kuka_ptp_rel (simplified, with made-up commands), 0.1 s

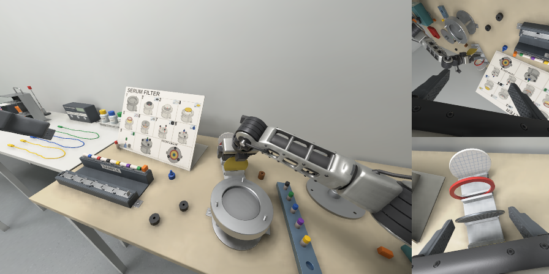R joints 75 8 -76 83 -133 77 50, 559 62 64, 53 21 -82, 37 -93 0, 102. L joints 110 125 -57 131 -41 85 12, 221 338 300, 61 -52 -61, 32 86 -41, 110. Torso joints 310. Base. Head 19 32. Camera 125 29 406, 81 27 -52, 32 -95 0

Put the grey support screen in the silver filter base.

R: PTP_REL {A1 -0.22, A2 -0.07, A3 -0.16, A4 -0.43, A5 -0.10, A6 -0.40, A7 -0.16}
R: GRIP(98.5)
